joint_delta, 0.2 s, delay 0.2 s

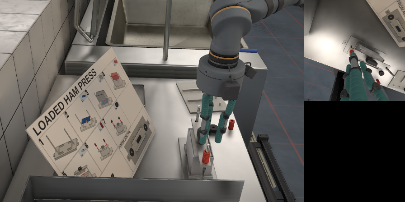R joints -3 -25 41 67 -24 85 -67, 616 218 175, 1 1 -100, 94 -34 0, 30. Torso joints 795. Base. Camera 801 899 706, -5 -84 -54, -100 3 5

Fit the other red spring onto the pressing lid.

R576466422642528423486510 B500500500
